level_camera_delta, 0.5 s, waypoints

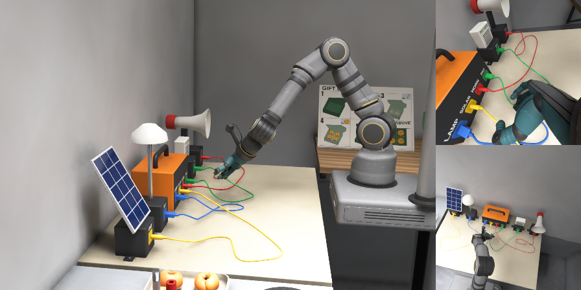R 1 488 1512, -77 61 -20, 17 50 85, 31, tips 13 9 91, 13 70 92, 6 37 63. Base. Camera 579, 0 25 97, 100 -1 0

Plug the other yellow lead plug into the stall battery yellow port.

R551472487500500500499t500499500i499500500m500500500 B500500500
